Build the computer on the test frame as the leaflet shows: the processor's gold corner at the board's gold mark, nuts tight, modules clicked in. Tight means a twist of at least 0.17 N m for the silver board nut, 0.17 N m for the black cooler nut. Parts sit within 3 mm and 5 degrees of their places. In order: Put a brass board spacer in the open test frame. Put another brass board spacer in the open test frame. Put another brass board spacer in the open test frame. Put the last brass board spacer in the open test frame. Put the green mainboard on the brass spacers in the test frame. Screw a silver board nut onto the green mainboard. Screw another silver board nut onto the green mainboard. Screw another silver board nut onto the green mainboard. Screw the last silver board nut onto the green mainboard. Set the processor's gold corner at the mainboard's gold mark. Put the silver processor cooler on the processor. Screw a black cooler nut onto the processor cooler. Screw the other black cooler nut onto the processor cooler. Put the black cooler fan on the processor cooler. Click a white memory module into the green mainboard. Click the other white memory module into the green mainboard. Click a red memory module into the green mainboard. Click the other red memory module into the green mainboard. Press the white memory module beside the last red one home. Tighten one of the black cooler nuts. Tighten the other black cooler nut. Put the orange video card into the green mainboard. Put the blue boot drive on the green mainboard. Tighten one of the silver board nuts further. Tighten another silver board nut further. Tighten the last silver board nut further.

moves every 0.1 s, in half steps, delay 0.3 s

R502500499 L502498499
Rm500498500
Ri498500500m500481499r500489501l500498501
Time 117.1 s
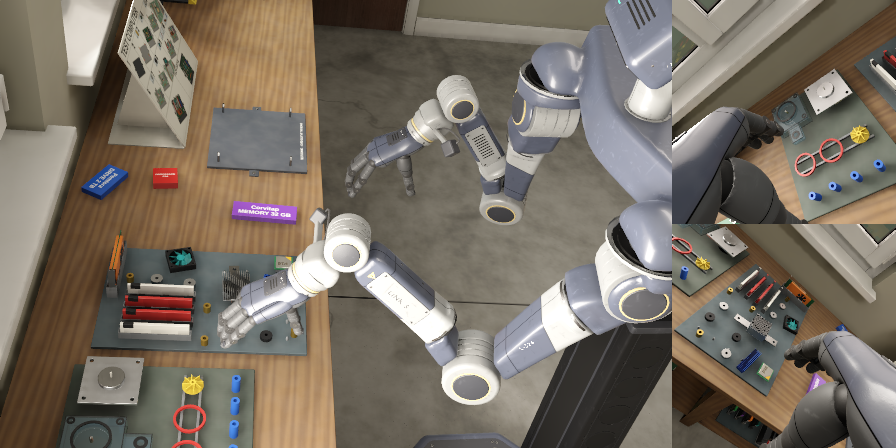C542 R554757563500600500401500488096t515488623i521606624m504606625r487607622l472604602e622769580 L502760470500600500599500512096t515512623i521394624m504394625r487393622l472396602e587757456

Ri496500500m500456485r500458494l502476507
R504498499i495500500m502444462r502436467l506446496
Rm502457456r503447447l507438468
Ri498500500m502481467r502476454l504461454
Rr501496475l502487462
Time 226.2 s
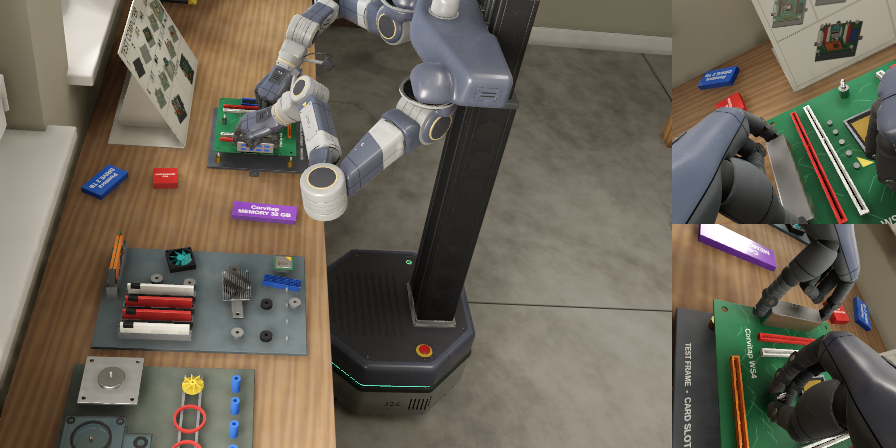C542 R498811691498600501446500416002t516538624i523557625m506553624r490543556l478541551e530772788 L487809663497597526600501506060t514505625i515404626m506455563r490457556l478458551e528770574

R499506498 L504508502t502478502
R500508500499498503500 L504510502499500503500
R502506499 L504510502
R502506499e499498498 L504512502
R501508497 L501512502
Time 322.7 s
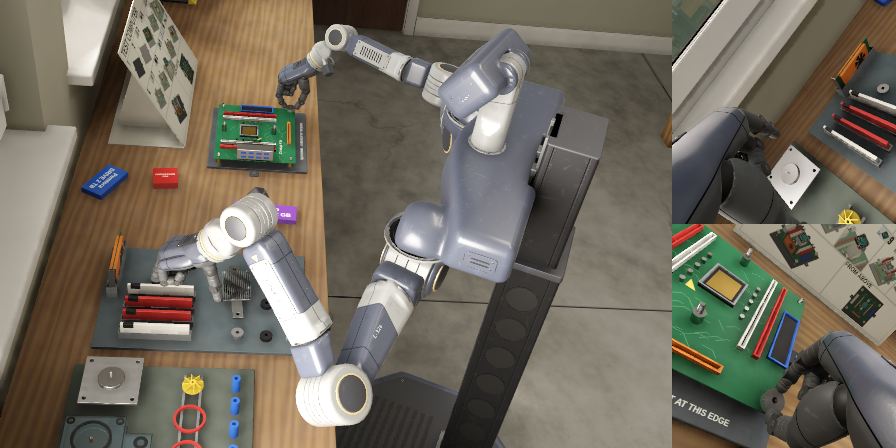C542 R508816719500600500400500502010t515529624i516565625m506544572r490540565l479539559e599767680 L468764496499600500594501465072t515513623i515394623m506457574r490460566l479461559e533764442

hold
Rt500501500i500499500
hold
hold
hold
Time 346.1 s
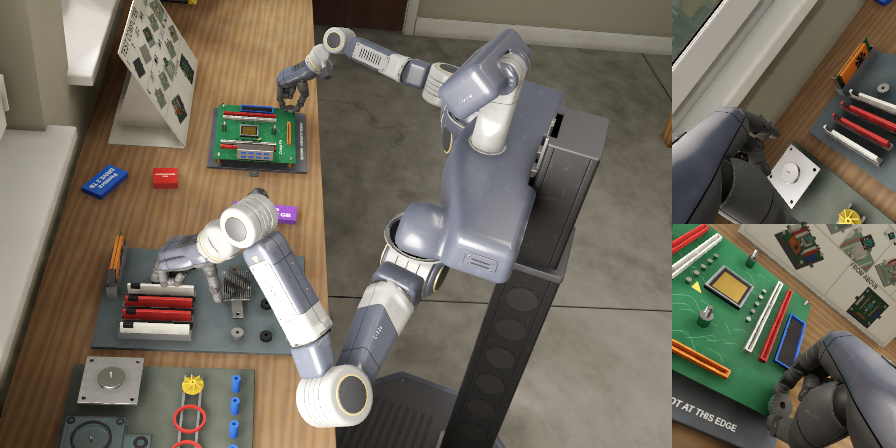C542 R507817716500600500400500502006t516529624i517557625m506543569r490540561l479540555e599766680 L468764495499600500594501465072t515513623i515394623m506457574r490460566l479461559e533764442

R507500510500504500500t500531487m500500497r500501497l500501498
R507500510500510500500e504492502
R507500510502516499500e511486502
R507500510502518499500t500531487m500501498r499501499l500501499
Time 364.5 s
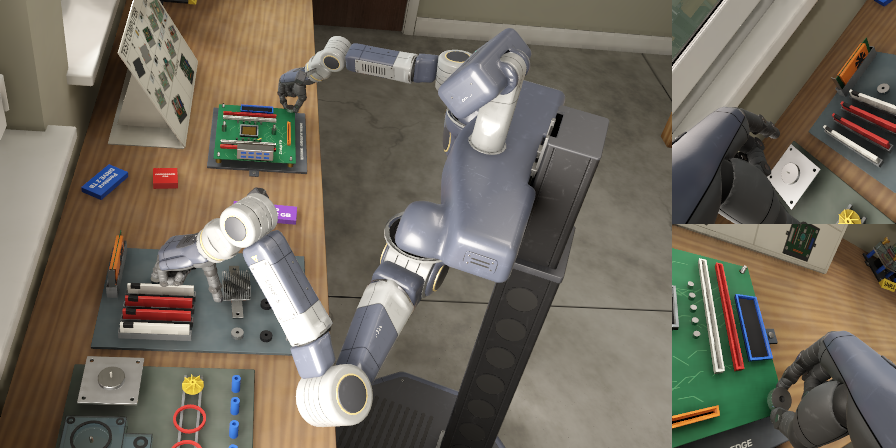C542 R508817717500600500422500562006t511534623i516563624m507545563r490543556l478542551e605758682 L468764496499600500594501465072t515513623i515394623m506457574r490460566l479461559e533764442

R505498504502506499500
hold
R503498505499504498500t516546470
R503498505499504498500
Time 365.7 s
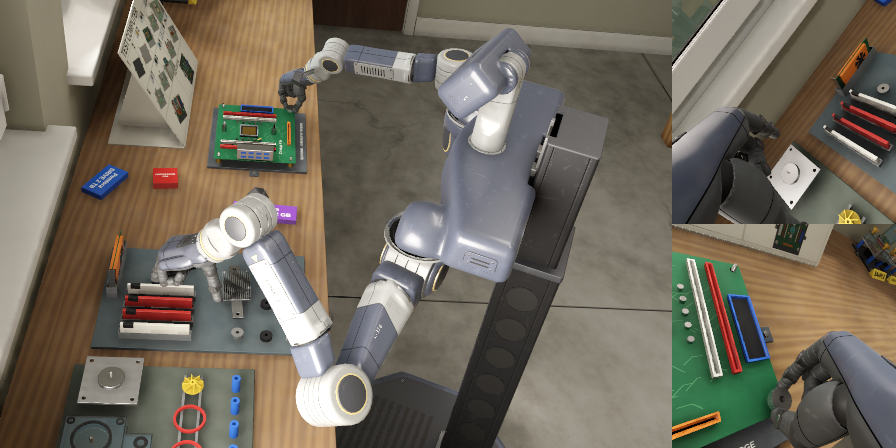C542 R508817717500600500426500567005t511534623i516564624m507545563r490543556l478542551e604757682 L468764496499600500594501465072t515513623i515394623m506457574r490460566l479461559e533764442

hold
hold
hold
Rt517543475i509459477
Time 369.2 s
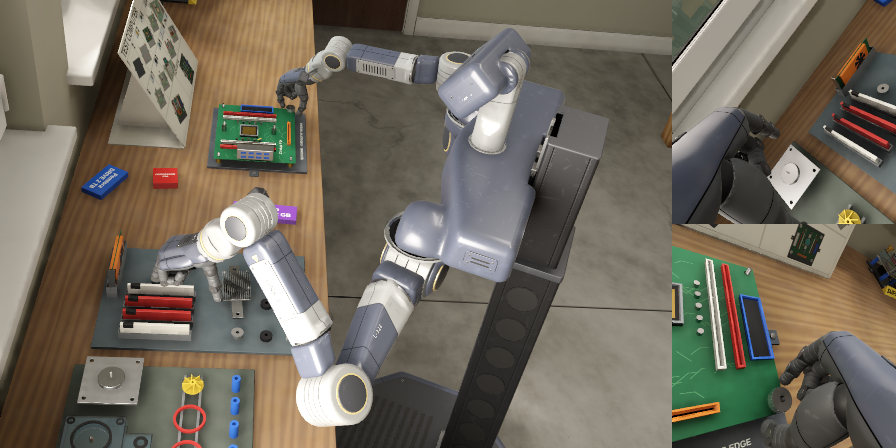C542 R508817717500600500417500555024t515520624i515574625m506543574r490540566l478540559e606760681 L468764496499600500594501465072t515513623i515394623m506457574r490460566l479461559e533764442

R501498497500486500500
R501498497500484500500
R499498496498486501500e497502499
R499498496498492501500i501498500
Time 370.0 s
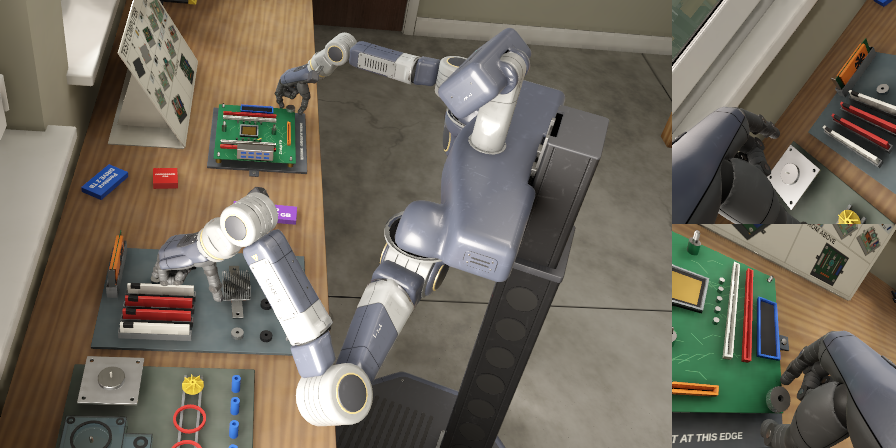C542 R508817718500600500408500538024t515520624i514575625m506543574r490540566l478540559e606762681 L468764496499600500594501465072t515513623i515394623m506457574r490460566l479461559e533764442

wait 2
R500492493i502496500
R500484493
R500478493
R501480497i499501500
R502488499
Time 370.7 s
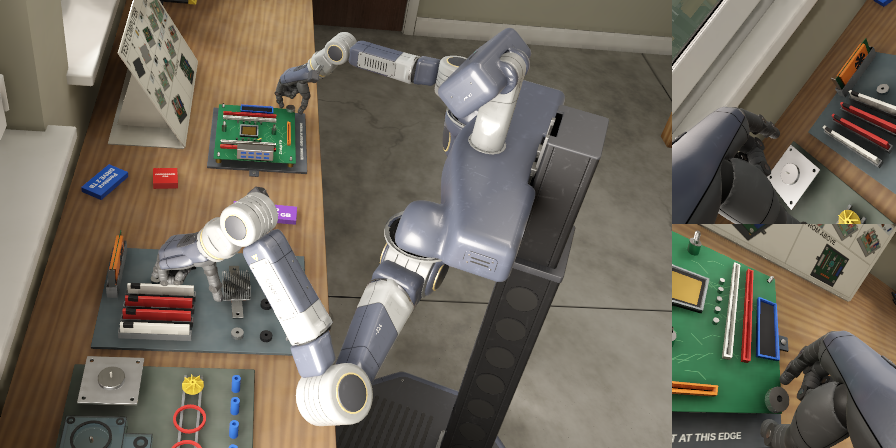C542 R508816717500600500407500538023t515520624i516572626m506543574r490540566l478540559e605761681 L468764496499600500594501465072t515513623i515394623m506457574r490460566l479461559e533764442

Ri499502500
R503498501
hold
hold
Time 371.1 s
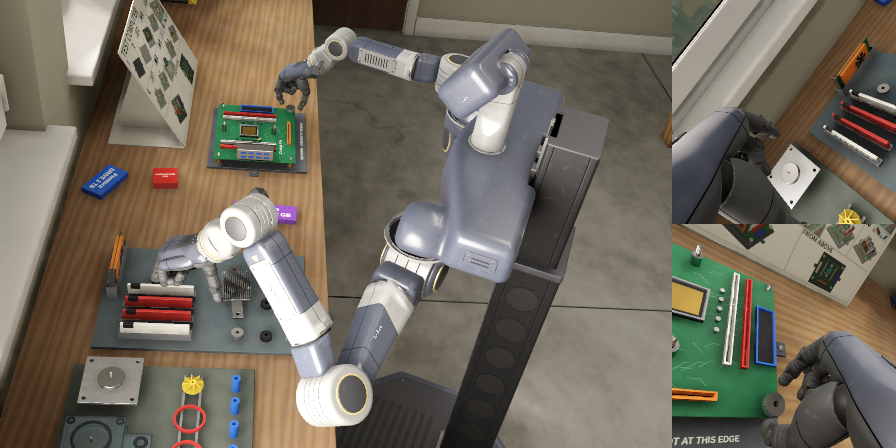C542 R508813717500600500407500538023t515520624i516573626m506543574r490540566l478540559e606760681 L468764496499600500594501465072t515513623i515394623m506457574r490460566l479461559e533764442

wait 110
R498470489500496500500t500503500i500498500
R492444477503492501500t500508499i500491499m500500499r500500499l501500500
R483442449504492499500t500503500i500498500m500501500r500500501e497464502
R472456422503490501500t501510498i501489498m500500499r500500499e489466502
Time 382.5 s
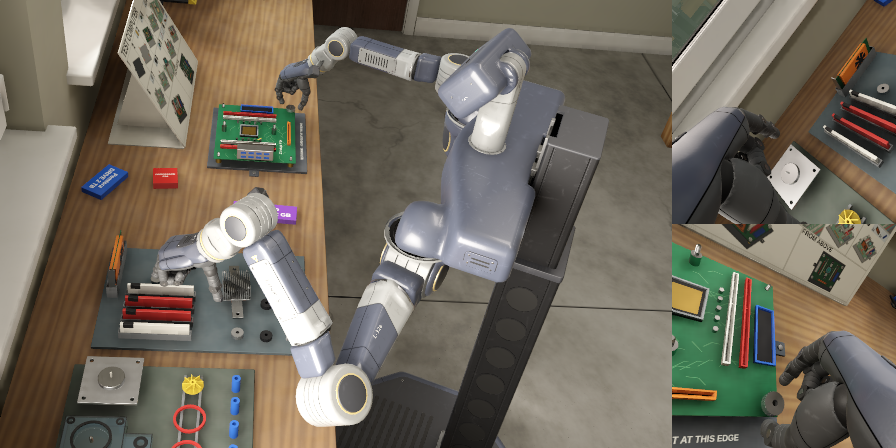C542 R508811716500600500407500537023t515520624i516573626m506543574r490540566l478540559e606759681 L468764496499600500594501465072t515513623i515394623m506457574r490460566l479461559e533764442

R465474408503488501500t500498500i499503500m500500501r500500501e484474501
R464490404503488501500e474482501
R463496402503490501500t499495501i499506501e468486500
R465498401503490501500e463488498
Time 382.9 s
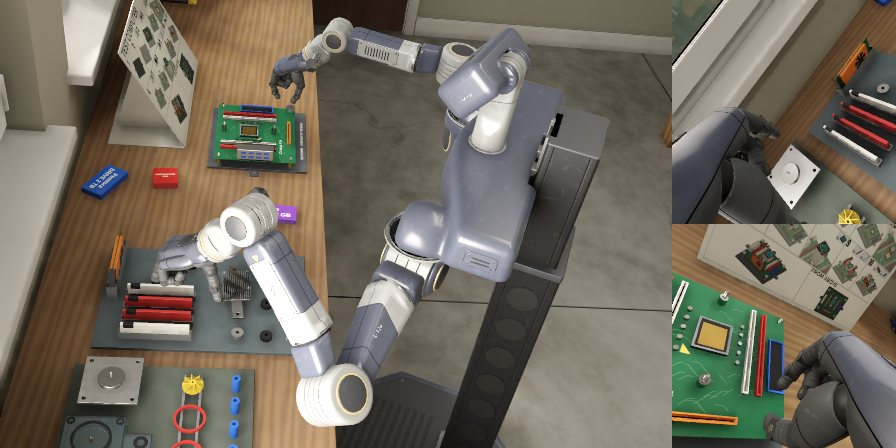C542 R502801701500600503404499529011t516528623i516565624m506543573r490540566l479540559e604752682 L468764496499600500594501465072t515513623i515394623m506457574r490460566l479461559e533764442

R465498401503488501500e455488497
R465500401502488499500e451488495
R466500402503490498500
R464498404504490499500
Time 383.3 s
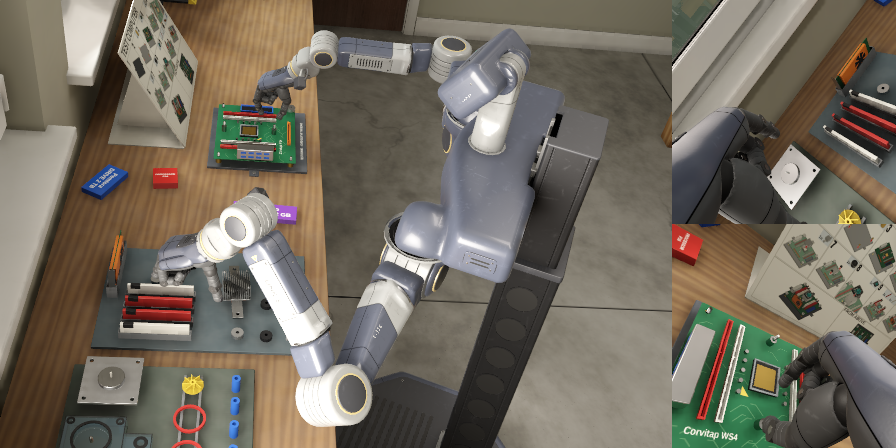C542 R493801679499600505402498521019t515523624i515571625m506543574r490540566l479540559e597749681 L468764496499600500594501465072t515513623i515394623m506457574r490460566l479461559e533763442

R463498402503488501500e438492486
R465500401503488501500e438490483
R464498404503490501500e435494478
R464500404503490501500e432498474
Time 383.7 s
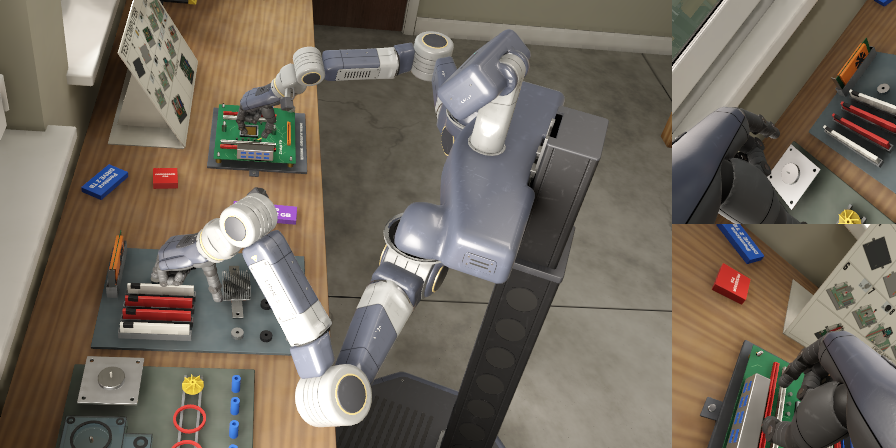C542 R484801658500600508401499513019t515523624i515571625m506543574r490540566l479540559e584747679 L468764496499600500594501465072t515513623i515394623m506457574r490460566l479461559e532764442

R464498404503488501500e426494465
R464498404503488501500e428494461
R466500402503490501500e427502455
R466500402503490501500e428502450
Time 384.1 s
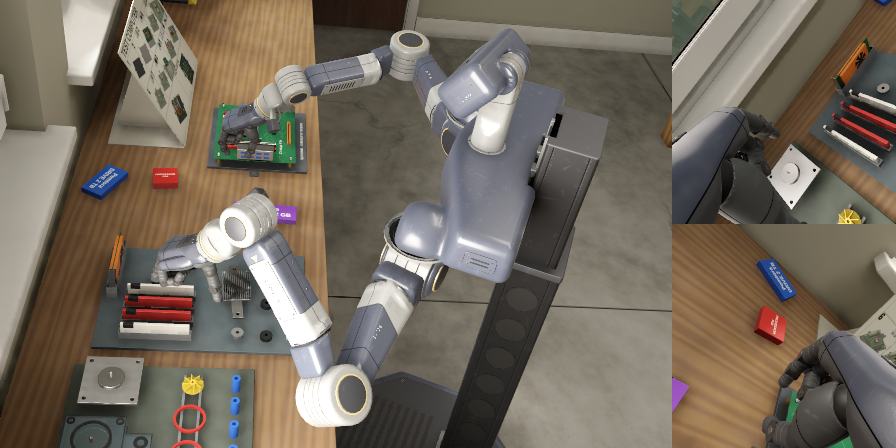C542 R476801636499599510400499504019t515523624i515571625m506543574r490540566l479540559e569745673 L468764496499600500594501465072t515513623i515394623m506457574r490460566l479461559e533764442

R464498404503488501500e432498445
R465498405504488499500e437500441
R465500405503490501500e436504432
R464500404504490502500e441506429
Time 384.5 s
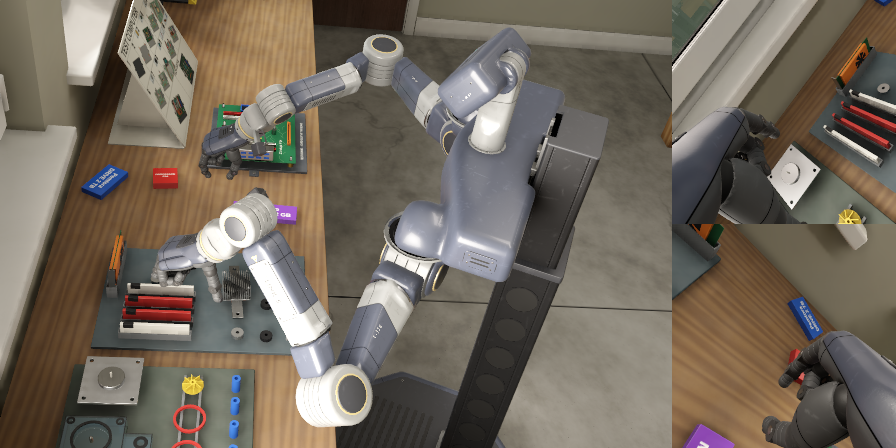C542 R467801614498599513400499495019t515523624i515571625m506543574r490540566l479540559e553744662 L468764495499600500594501465072t515513623i515394623m506457574r490460566l479461559e533764442

R467498404504488502500e444506424
R467498404503488501500e453502423
R465498405503488501500e455506415
R464498404503490501500e460508409
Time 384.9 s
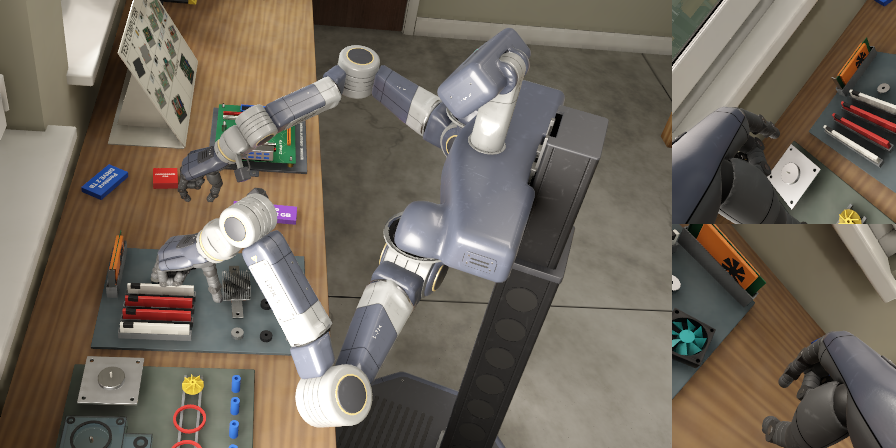C542 R459801592497599516401499487019t515523624i515571625m506543574r490540566l479540559e540745646 L468764495499600500594501465072t515513623i515394623m506457574r490460566l479461559e533763442

R464500404503490501500e466512402
R465504405504488502500e476512403
R470518412502488503500
R473536424501490502500
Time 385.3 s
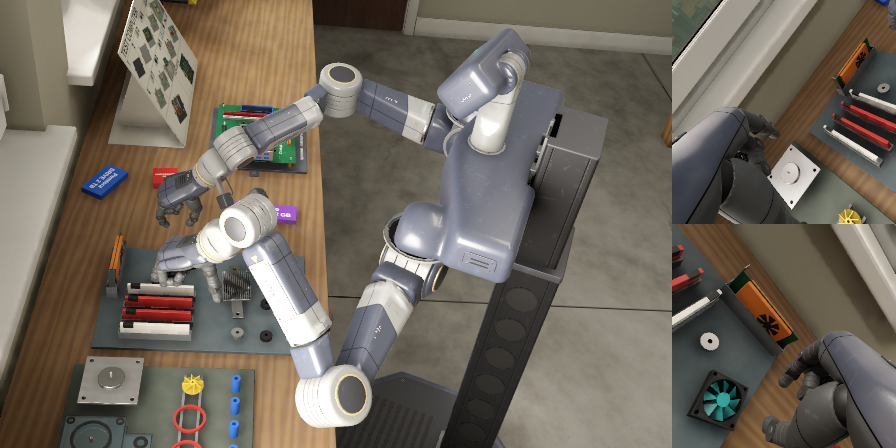C542 R450801570496598518402500479019t515523624i515571625m506543574r490540566l479540559e531746626 L468764495499600500594501465072t515513623i515394623m506457574r490460566l479461559e533764442

R483550453503492501500
R494552480501494502500
R501534497
hold
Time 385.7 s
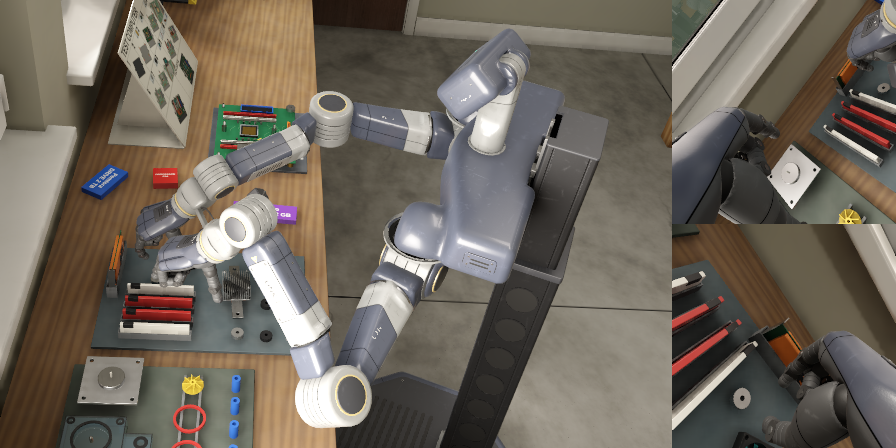C542 R444809554495598520404501471019t515523624i515571625m506543574r490540566l479540559e528752607 L468764495499600500594501465072t515513623i515394623m506457574r490460566l479461559e533763442

hold
hold
hold
hold
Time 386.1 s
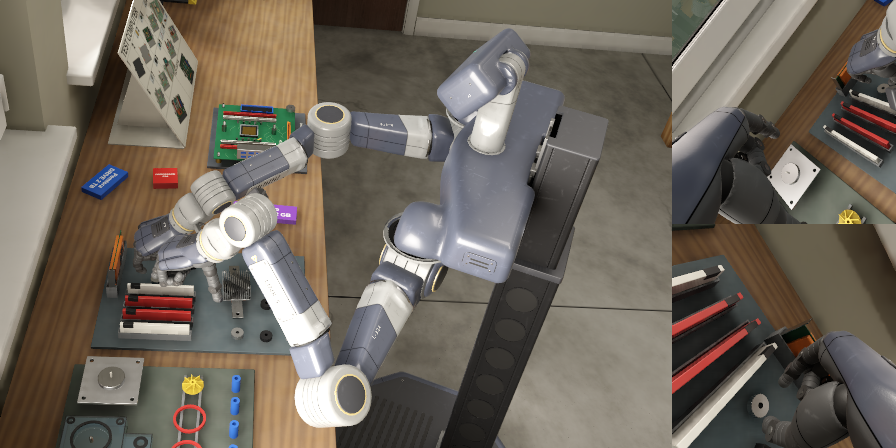C542 R444813553494598520405500470019t515523624i515571625m506543574r490540566l479540559e528755606 L468764496499600500594501465072t515513623i515394623m506457574r490460566l479461559e532763442

R502496503
R503496505
hold
hold
hold
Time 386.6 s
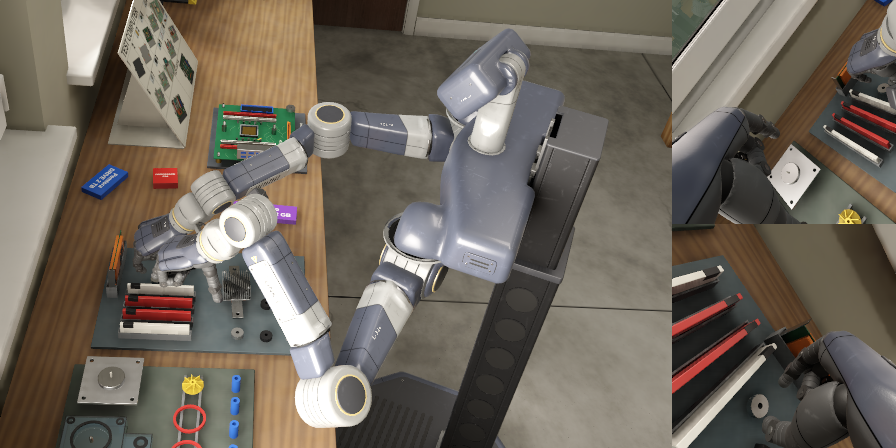C542 R444813553494598520405500470019t515523624i515571625m506543574r490540566l479540559e528755607 L468764495499600500594501465072t515513623i515394623m506457574r490460566l479461559e533764442

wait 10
R503510501
R503520501
R503526501
R504526502
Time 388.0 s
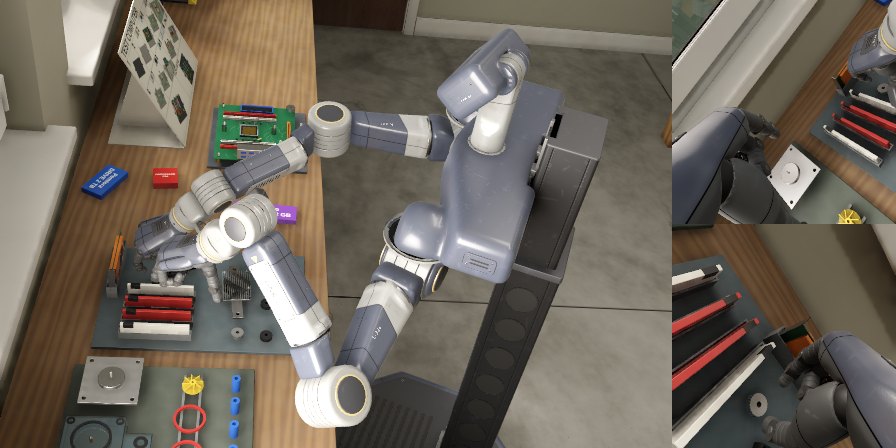C542 R444814554494598520405500470019t515523624i515571625m506543574r490540566l479540559e529755607 L468764495499600500594501465072t515513623i515394623m506457574r490460566l479461559e533764442

R504524502e501506494
R503518501
R503508501
hold
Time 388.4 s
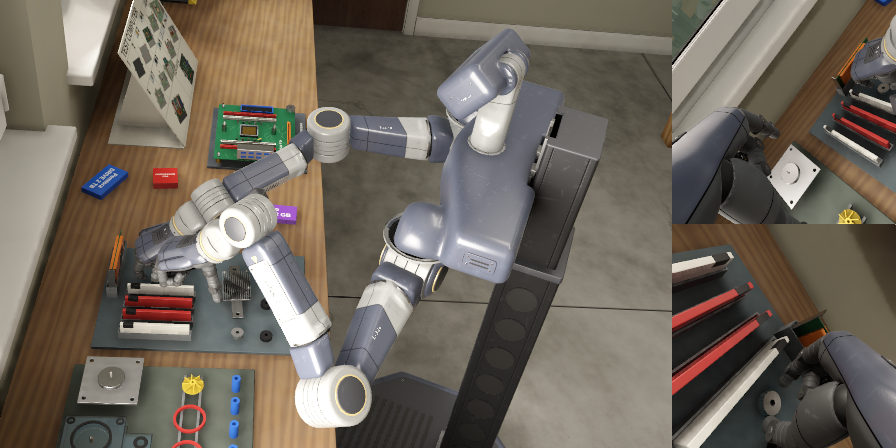C542 R444820554494598520405500470019t515523624i515571625m506543574r490540566l479540559e529758606 L468764495499600500594501465072t515513623i515394623m506457574r490460566l479461559e533763442

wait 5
Ri500499500
Rt500505500i500495500
hold
Ri500495500
Rt500503500i500494500
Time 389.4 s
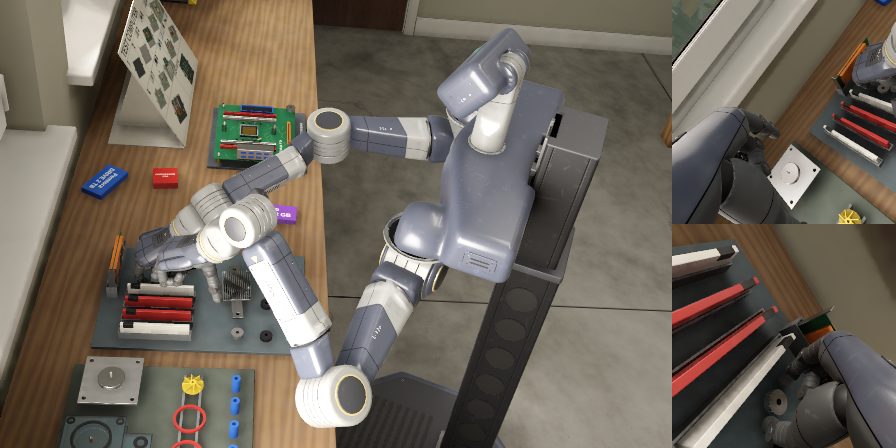C542 R444821554494598520405500470019t515523624i515570625m506543574r490540566l479540559e529758606 L468764495499600500594501465072t515513623i515394623m506457574r490460566l479461559e533763442

Rt500503500i500495500
Rt500503500i500494500
Ri500495498m500500499r500500499
Rt501507498i501491497m500500497r500500497l500500498
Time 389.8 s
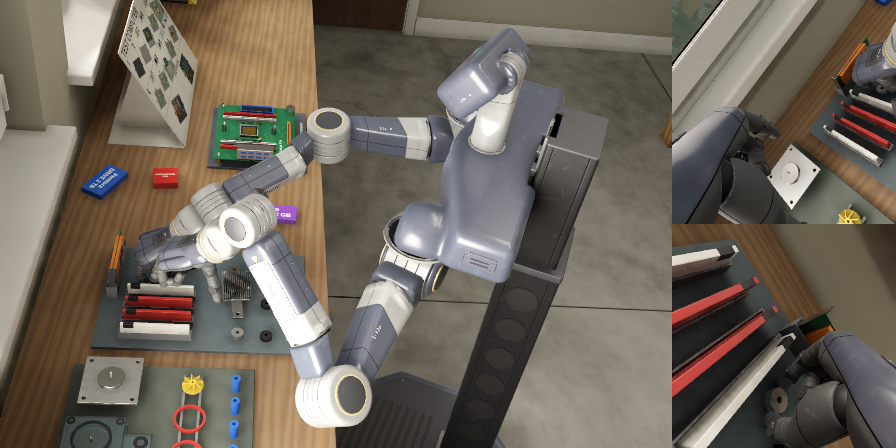C542 R444821554494598520405500470011t515528624i515565626m506543574r490540566l479540559e529758606 L468764495499600500594501465072t515513623i515394623m506457574r490460566l479461559e533763442

Rt501511497i502489496
Rt501512497m500500497r500500497l500500497
Ri501491498m500500497r500500497
Rt501507499i501495499m500500497r500500497l501501498
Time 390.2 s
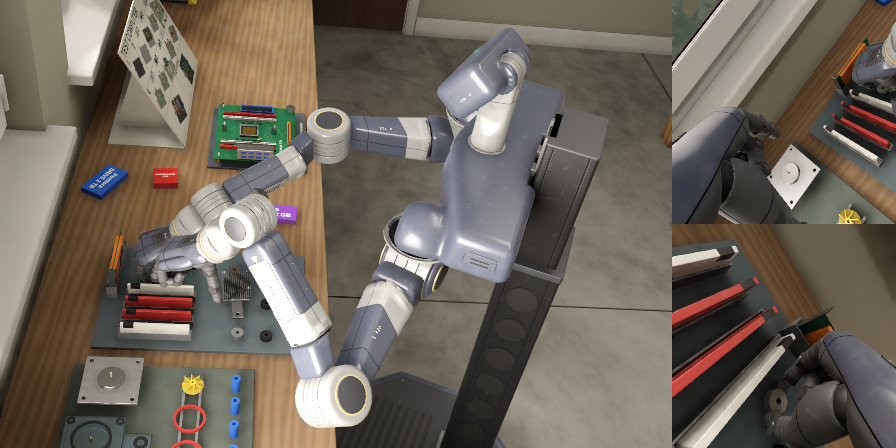C542 R444821554494598520405500470010t515528624i515562625m506543573r490540565l479540558e529758606 L468764495499600500594501465072t515513623i515394623m506457574r490460566l479461559e533763442

Rt500505499i500496499m500500497r500500497l500501498
Ri501495499m500500497r500501498l500501498
hold
hold
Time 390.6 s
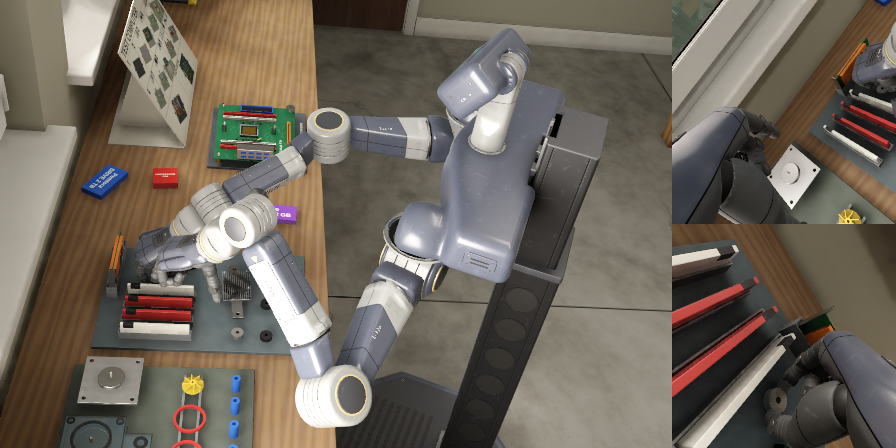C542 R444821554494598520405500470009t515529624i515563626m506544569r490540561l479540555e529758606 L468764495499600500594501465072t515513623i515394623m506457574r490460566l479461559e533763442

hold
R503500501
hold
hold
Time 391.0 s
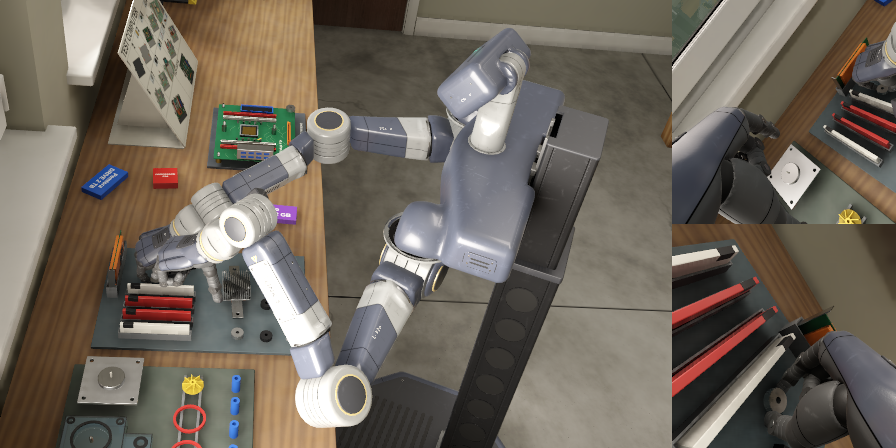C542 R444821554494598520405500470010t515528624i515563626m506544567r490541560l479541554e529758606 L468764495499600500594501465072t515513623i515394623m506457574r490460566l479461559e533763442

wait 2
Rt501506498
Rt501507498i501493498r499501499
Rt501509498i501492498m500501498l500500499
Rt501509498i501491497r500501498l500501498
Rt501508498i501492498m500501498r500501498
Rt501507498i501493498m500500498r500501498
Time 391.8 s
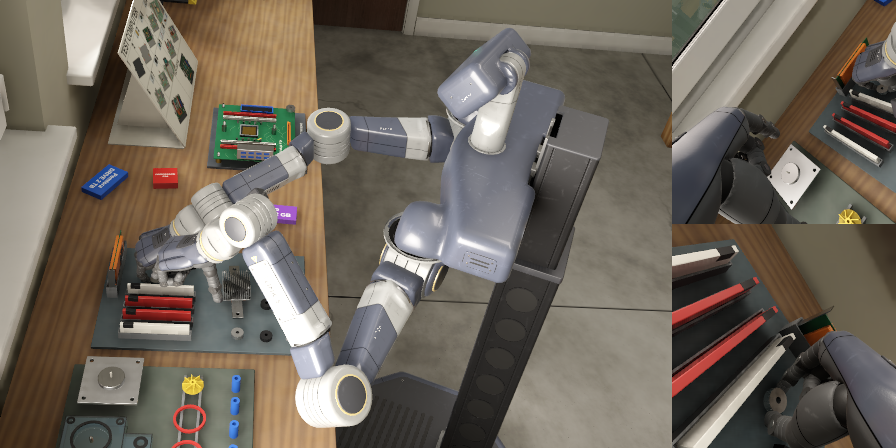C542 R444821554494598520405500470010t515529624i515563626m506544566r490541559l478541554e529758606 L468764495499600500594501465072t515513623i515394623m506457574r490460566l479461559e533763442

Rt501505499i501495499m500499500l501499500
Rr500500501
Rm500500502l501499501
Rt501507499i501494499l500500501
Rt501508498i501493498
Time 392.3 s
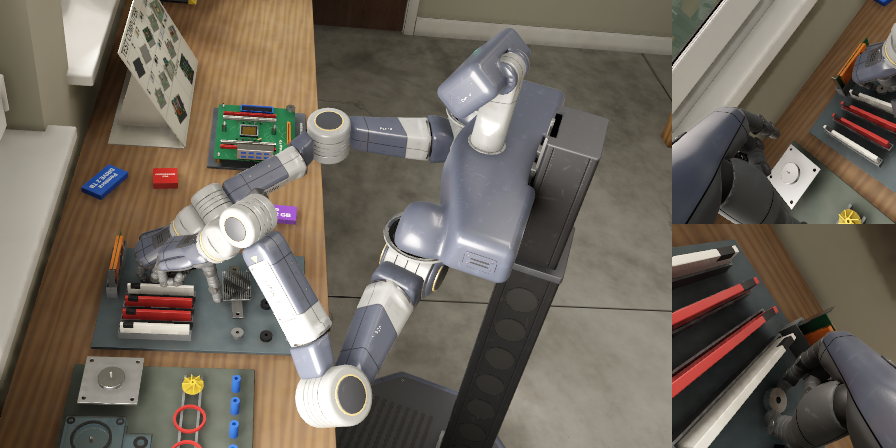C542 R444821554494598520405500470010t515529624i515563626m506544564r490542557l478541552e529758606 L468764495499600500594501465072t515513623i515394623m506457574r490460566l479461559e533763442

Rt500509498i501491498m500500499r500500499l500501499
Rt500510497i501490497m500500498r500501498
Rt500506498i501494498
Rt501507498i501493498r500500499
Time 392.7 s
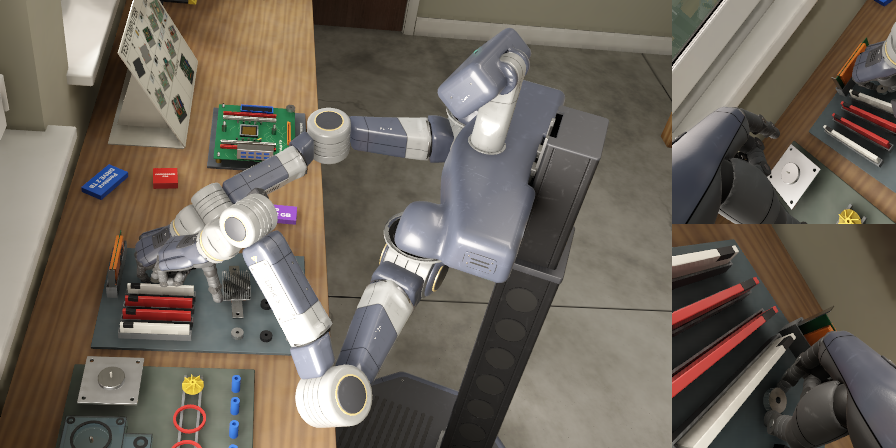C542 R444821554494598520405500470010t515529624i515563626m507544566r490542558l478541553e529758606 L468764495499600500594501465072t515513623i515394623m506457574r490460566l479461559e533763442

Rt501505499i501495499m500500501r500499501l500499501
Rm500500502
Rr500499502
Rt501506499i501494498
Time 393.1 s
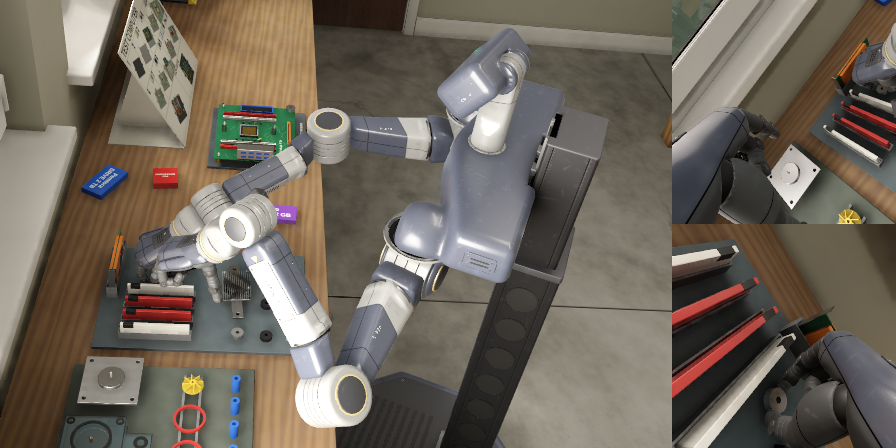C542 R444821554494598520405500470010t515529624i515563625m507544564r490542557l478541552e529758606 L468764495499600500594501465072t515513623i515394623m506457574r490460566l479461559e533763442

Rt501508499i501492498
Rt500509498m500500499r500501499l501501499
Rt500505499i500495499
Rt500505499l501500500
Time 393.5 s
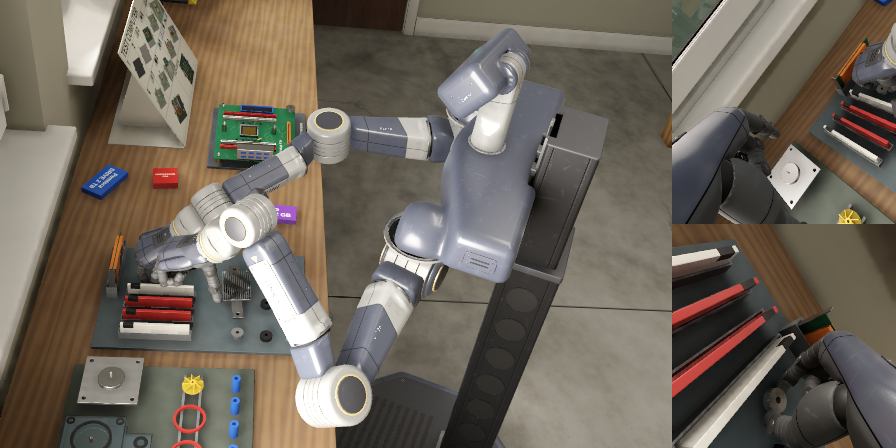C542 R444821554494598520405500470010t515529624i515563625m507544566r490541559l478541553e529758606 L468764495499600500594501465072t515513623i515394623m506457574r490460566l479461559e533763442

R504492502i501495499m500500501
R505468504500498500500r500500501l500499501
R507440510500496500500
R518424527500492500500m500500501l500500501
R528424546500490500500
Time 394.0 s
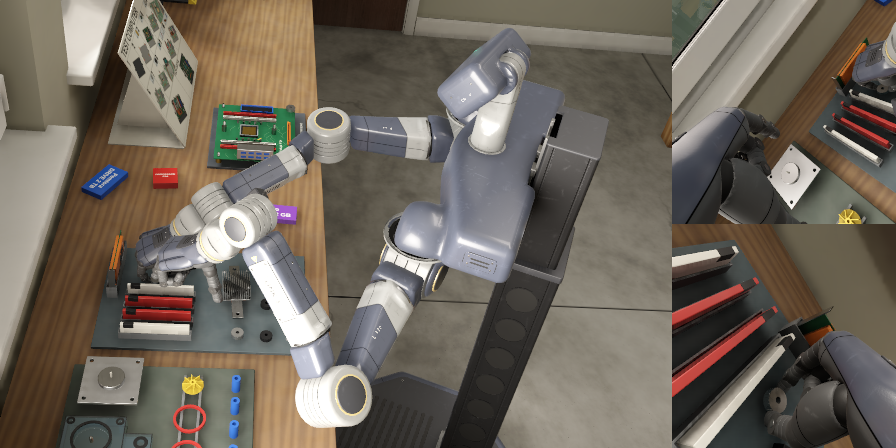C542 R444818554494598520405500469010t515529624i515563626m507544565r490542558l479541553e529757607 L468764495499600500594500465072t515513623i515394623m506457574r490460566l479461559e533763442

R539438565500490500500i501494498e513462588
R548458579500490500500t501507498i501493498e523468600
R552476585500490500500t501508498i501492498m500500499r499500499l500500499e533484603
R555488586499490498500t501509497i501491497m500501498r499500498l500501498e538496597
